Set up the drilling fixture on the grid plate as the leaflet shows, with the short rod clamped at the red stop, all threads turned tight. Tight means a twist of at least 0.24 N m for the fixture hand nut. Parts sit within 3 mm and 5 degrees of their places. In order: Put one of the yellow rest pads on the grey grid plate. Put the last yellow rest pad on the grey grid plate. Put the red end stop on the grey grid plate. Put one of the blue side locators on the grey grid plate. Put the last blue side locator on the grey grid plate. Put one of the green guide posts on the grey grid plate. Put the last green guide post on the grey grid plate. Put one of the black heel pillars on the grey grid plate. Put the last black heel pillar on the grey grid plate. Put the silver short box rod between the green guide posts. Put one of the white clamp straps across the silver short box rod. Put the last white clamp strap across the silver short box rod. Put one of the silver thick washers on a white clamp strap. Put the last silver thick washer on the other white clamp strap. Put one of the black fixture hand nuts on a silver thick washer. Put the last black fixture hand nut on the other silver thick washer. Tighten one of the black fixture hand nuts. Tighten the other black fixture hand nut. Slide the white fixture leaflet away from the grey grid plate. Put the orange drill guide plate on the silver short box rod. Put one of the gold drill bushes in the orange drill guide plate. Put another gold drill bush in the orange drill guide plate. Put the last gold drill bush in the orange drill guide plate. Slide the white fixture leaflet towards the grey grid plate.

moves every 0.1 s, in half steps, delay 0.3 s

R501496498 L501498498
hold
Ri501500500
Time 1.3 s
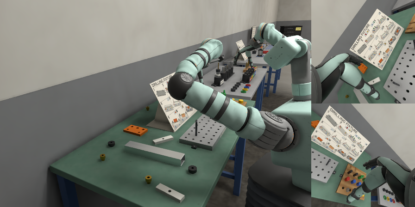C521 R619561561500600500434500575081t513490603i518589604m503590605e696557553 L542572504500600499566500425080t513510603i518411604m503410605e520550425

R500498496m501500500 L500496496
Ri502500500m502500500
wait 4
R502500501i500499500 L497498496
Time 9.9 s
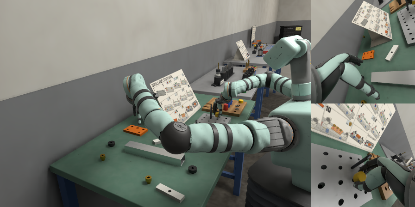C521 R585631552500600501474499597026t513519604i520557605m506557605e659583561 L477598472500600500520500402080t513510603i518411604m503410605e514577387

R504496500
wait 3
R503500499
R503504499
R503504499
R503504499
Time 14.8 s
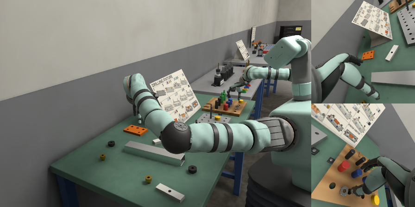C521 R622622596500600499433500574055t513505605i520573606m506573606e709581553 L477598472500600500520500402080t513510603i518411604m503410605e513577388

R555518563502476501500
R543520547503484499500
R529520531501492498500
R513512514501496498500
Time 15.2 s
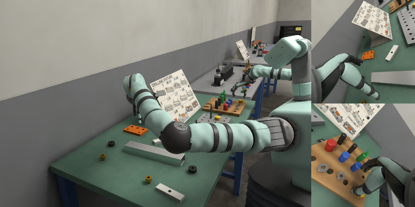C521 R636625613500600499420500559055t513505605i520573606m506573606e711583552 L477598472500600500520500402080t513510603i518411604m503410605e513577388

R504502502
hold
hold
hold
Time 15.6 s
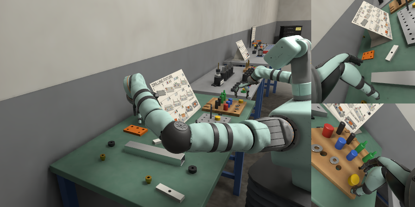C521 R645630623499600499414500550055t513505605i520573606m506573606e709588554 L477598472500600500520500402080t513510603i518411604m503410605e513577388

hold
R499496497
hold
hold
hold
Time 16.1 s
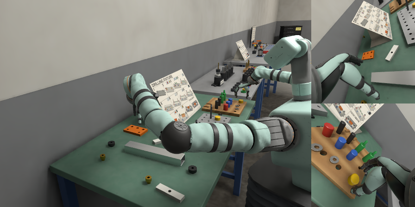C521 R645630623500600500414500550055t513505605i520573606m506573606e709588554 L477598472500600500520500402080t513510603i518411604m503410605e513577388

R499512497t500505500i500496500m500495500
R498526499
R498528499m500495500
R499524497t500504500i500496500m500494500
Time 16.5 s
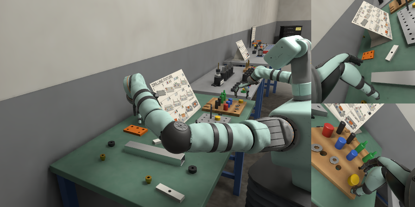C521 R644630623500600500414500550055t513505605i520573606m506573606e709588554 L477598472500600500520500402080t513510603i518411604m503410605e513577388

R502516496t500504500i500496500m500494500
R502510496t500504500i500495500m500494500
R501504498t500504500i500494500m500494500
Rt500504500i500494500m500494500
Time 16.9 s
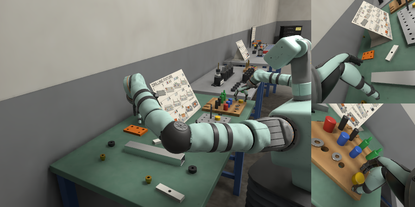C521 R644637623500600500414500550044t513511605i520568606m506566606e708591554 L477598472500600500520500402080t513510603i518411604m503410605e513577388

Rt500504500i500494500m500494500
Rt500504500i500493500m500494500
Rt500505500i500493500m500500499
Rt499500500i500493500
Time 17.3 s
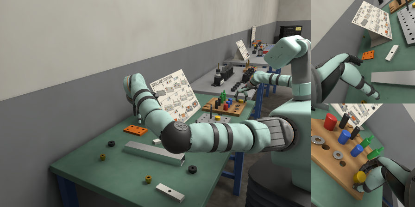C521 R644638623500600500414500550032t513515605i520561606m506559606e708592554 L477598472500600500520500402080t513510603i518411604m503410605e513577388

Rt500505499i499497499m500495498
Rt500510498i499496498m499492498
Rt501510498m499494499
Rt501510498i499495499m500494499
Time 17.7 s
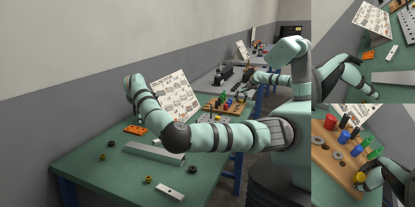C521 R644638623500600500414500550029t513516605i521556606m506558605e708592554 L477598472500600500520500402080t513510603i518411604m503410605e513577388

R502492496i499495499
R502486496m500494498
R501470498t500510498i499494498
R499456493t500509498
